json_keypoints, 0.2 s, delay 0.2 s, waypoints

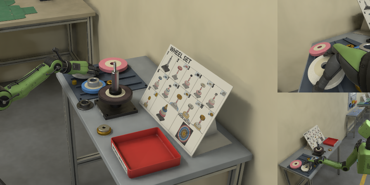R 703 -158 27, 59 49 -64, 70 -71 10, 96, tips 17 -22 118, 21 97 127, 2 117 122, -14 116 117. Base. Camera -338 -1612 930, 61 62 -50, 72 -70 2
{"arm": {"points": [631.9, -217.1, 103.8, 662.3, -116.9, 21.3, 743.2, -199.2, 32.8], "thumb": [17.1, -22.4, 117.5], "index": [20.8, 97.2, 126.8], "middle": [2.4, 117.3, 122.1], "ring": [-13.8, 115.7, 116.8]}, "base": [0.0, 0.0, 0.000]}

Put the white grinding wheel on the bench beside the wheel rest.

{"arm": {"points": [632.0, -216.9, 103.4, 662.5, -116.9, 20.8, 743.4, -199.2, 32.3], "thumb": [16.2, -11.7, 121.4], "index": [20.2, 97.8, 126.1], "middle": [4.6, 105.1, 124.7], "ring": [-11.7, 111.1, 118.5]}, "base": [-0.2, 0.0, -0.001]}
